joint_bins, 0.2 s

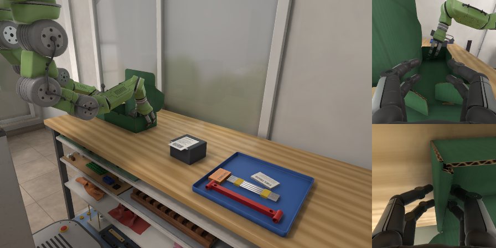R joints -5 -14 60 58 33 -100 -52, 577 -140 32, 35 8 -93, 2 100 9, 14, tips 18 -9 140, 18 21 144, -18 21 144, -18 -3 142. L joints 22 35 17 16 129 -138 26, 567 139 99, 0 -100 -8, -100 0 -1, 55, tips 19 36 147, 18 -36 147, -18 -36 147, -18 36 146. Torso joints 716. Base. Camera -262 -1056 508, 74 57 -36, 62 -78 3

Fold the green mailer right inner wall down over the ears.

128 128 128 128 128 128 128 0 128 128 128 128 128 128 128 128 128 128 128 128 128 128 128 128 128 128 128 114 128 128 128 128 128 128 128 128 128 128 128 128 128 128 128 128
